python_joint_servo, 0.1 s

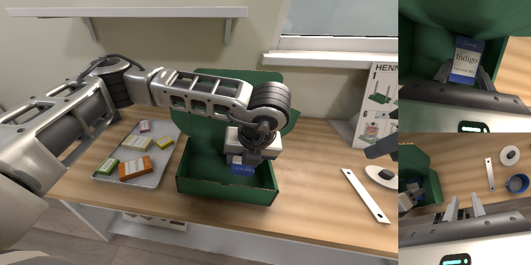R joints 88 57 -58 125 -92 103 54, 403 -208 212, 37 8 -93, 20 -98 0, 30. L joints 94 17 -91 108 -104 93 102, 416 16 86, 30 6 -95, 19 -98 0, 57. Torso joints 276. Base. Head 20 39. Camera 121 30 401, 73 27 -62, 35 -94 0
right.servo_j([1.543, 0.991, -1.008, 2.175, -1.598, 1.805, 0.935])
right.gripper.move(0.030)
left.servo_j([1.639, 0.301, -1.593, 1.892, -1.813, 1.619, 1.780])
left.gripper.move(0.057)
torso.move(0.276)
base.move(0.000, 0.000, 0.000)
head.move(0.357, 0.673)

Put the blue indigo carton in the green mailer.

right.servo_j([1.543, 0.992, -1.007, 2.175, -1.597, 1.804, 0.934])
left.servo_j([1.576, 0.301, -1.648, 1.893, -1.898, 1.565, 1.796])
left.gripper.move(0.047)
